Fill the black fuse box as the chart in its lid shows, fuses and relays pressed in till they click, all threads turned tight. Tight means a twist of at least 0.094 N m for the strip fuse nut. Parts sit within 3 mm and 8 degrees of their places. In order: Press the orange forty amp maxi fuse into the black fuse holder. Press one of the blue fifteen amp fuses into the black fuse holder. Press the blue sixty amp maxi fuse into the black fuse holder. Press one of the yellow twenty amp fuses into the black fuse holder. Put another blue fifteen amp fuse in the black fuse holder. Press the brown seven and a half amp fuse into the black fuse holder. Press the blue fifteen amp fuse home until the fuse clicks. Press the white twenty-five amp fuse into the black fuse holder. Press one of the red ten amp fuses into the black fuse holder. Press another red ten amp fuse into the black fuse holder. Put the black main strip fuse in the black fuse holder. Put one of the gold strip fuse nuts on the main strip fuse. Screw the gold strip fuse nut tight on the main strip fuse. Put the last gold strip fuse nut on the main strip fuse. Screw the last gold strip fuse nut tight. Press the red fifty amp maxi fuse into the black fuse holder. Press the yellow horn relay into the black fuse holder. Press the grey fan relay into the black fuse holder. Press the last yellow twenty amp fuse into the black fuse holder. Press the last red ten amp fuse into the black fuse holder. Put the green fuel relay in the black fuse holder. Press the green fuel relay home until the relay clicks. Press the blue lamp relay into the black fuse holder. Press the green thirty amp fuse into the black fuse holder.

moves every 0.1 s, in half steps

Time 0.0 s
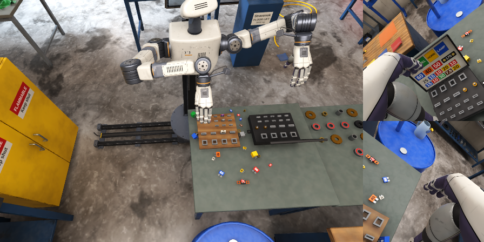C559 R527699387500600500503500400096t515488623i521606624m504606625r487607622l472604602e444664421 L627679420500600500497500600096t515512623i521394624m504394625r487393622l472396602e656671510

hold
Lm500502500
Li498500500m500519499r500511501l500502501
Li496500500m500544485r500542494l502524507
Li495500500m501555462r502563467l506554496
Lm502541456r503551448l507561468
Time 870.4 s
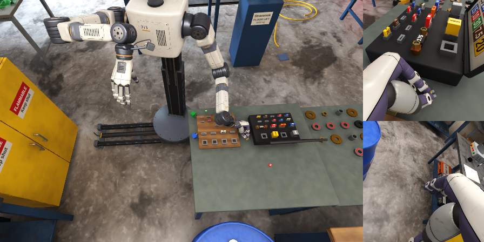C559 R448659388500600500477500403096t515488623i521606624m504606625r487607622l472604602e376623443 L596780390536577447417500444000t516463625i517450625m507456573r490460565l478461558e560733482

L500496500i502513494m500500497
L500488500t500485494m500500497r500500497l501499497
L500476500t500486495i501509495m500500497r500500497e514494502
L500464500t500491497i501506497m500500497l500500498
L500468500t501493498i501505498m500500497r499500497l500500498
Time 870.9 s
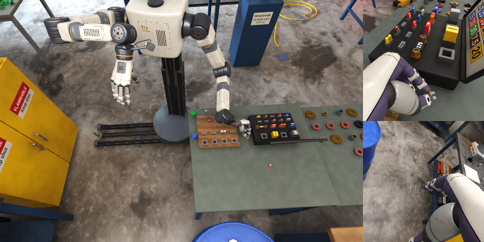C559 R448659388500600500477500403096t515488623i521606624m504606625r487607622l472604602e376623443 L595774390536577447417500444000t514463624i516447625m507456568r491460560l479460554e562732483

L500484500m500500497
Li501506498m500500497r500499498
Ll500499499
hold
L500496500503506497500r499498500
L500488500505514494500
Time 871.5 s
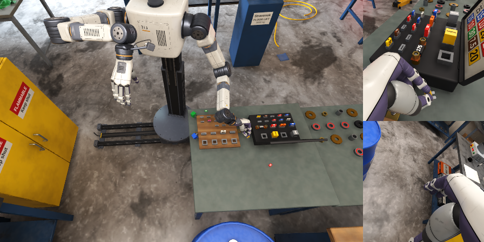C559 R448659388500600500477500403096t515488623i521606624m504606625r487607622l472604602e376623443 L595773390536577447417501445000t514463624i517447625m507456565r490459558l478459552e563732483

L502476501507524488500
L503466500511534481500
L502460501513544475500
L499460504513546475500e565454538
L497464510512546473500e566446539
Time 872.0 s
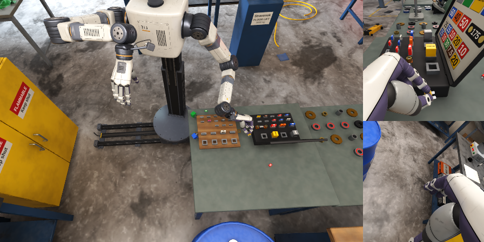C559 R448659388500600500477500403096t515488623i521606624m504606625r487607622l472604602e376623443 L596764390532576444405522475000t514463624i517447625m507456565r490458558l478459552e575724491

L492472516513548472500e563442540
L488482524513546472500e556442542
L483490530512548471500e552438541
L479496532510546472500e546438536
L474498531509546471500e541440526
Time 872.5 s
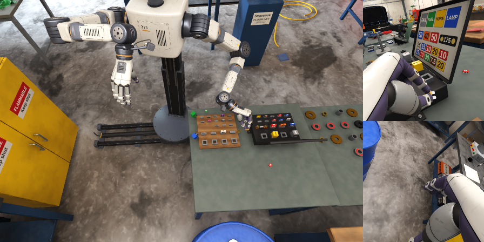C559 R448658388500600500477500403096t515488623i521606624m504606625r487607622l472604602e376623443 L591759396527576440414546520000t514463624i517447625m507456565r490458558l478459552e589708501

L470500524509546471500e537444515
L465502517509546471500e533450504
L463502511509546471500e528456495
L459502505508546468500e526460488
L456500503507546467500e524462481
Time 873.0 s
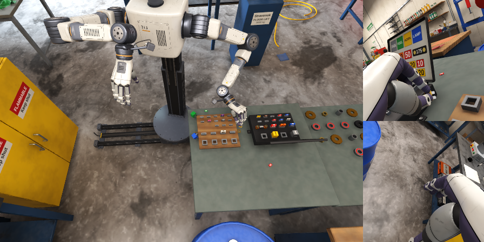C559 R448659388500600500477500403096t515488623i521606624m504606625r487607622l472604602e376623443 L582759400521574437446563556000t514463624i517447625m507456565r490458558l478459552e598695502

L457500501506546468500e522464474
L457502501506544468500e521464471
L456502500506546468500
L456500500506546468500
L457500501504544467500
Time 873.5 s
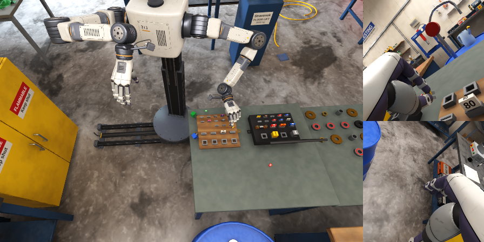C559 R448659388500600500477500403096t515488623i521606624m504606625r487607622l472604602e376623443 L569759400516572433495568573000t514463624i517447625m507456565r490458558l478459552e603686494

L456500500503544466500
L456500500503544466500
L456500500503544466500
L456500500503544466500
L456500500503542466500
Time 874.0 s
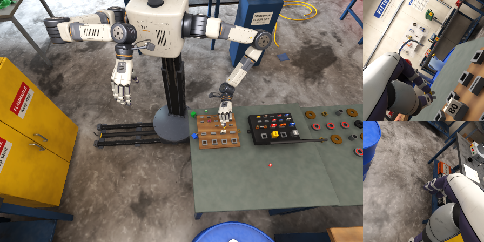C559 R448659388500600500477500403096t515488623i521606624m504606625r487607622l472604602e376623443 L558759400511570429545560566000t514463624i517447625m507456565r490458558l478459552e606678484

L455500501501542464500
L456502503499544463500
L457502501498544465500
L464506499498542465500i501507498
L473518501499540463500
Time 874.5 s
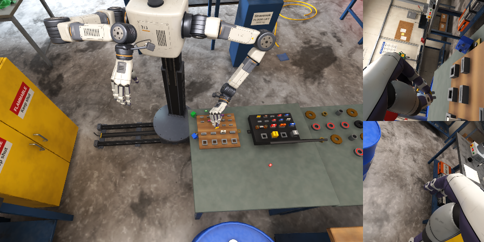C559 R448659388500600500477500403096t515488623i521606624m504606625r487607622l472604602e376623443 L546760400506567426583537541000t514463624i517447625m507456565r490458558l478459552e607673476

L483528502499540463500t501491497i501508497r500500499
L493536499498540465500t501493498i501507498
L498540499497534469500t502491497i502508497m500499499l500500499
L500538500498522480500t502490497i502510496r500499499
L499528502501510490500t502492498i501508497m500499498r500499498l500499499
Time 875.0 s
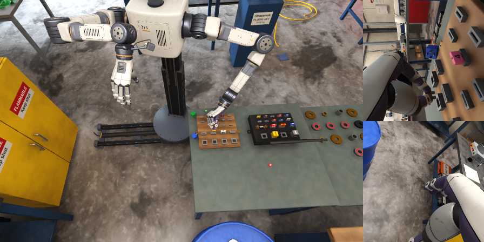C559 R448659388500600500477500403096t515488623i521606624m504606625r487607622l472604602e376623443 L544769400502564423599510511000t514463624i517448626m507455564r490458557l478459552e606676474

L500514500t501494498i500506498m500500499r500500499
Lm500501501l501500501
Lr500501501
hold
hold
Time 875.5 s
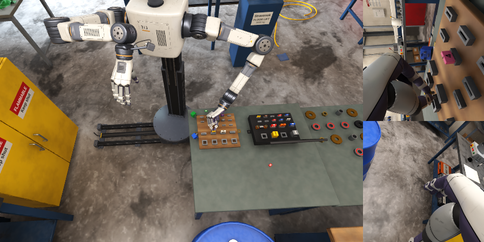C559 R448659388500600500477500403096t515488623i521606624m504606625r487607622l472604602e376623443 L544771400502565424599509510000t514463624i516447626m507456565r490458557l479459552e605678474

L499504502500502497500
L497508503499502492500
L499510502
L500510500
hold
